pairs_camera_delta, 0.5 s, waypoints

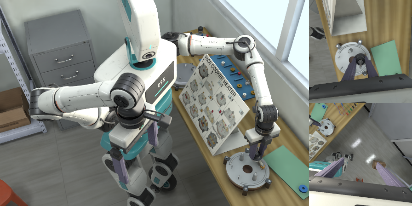R -42 152 895, 6 69 72, -54 63 -56, 128. L 433 217 1409, 6 68 73, 94 -28 19, 33. Base. Camera 1299, -6 -69 -72

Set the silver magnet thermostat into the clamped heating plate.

L: position x=-32 y=+42 z=+0 rotation rx=-0.2 ry=-0.1 rz=+0.1 grip=-4
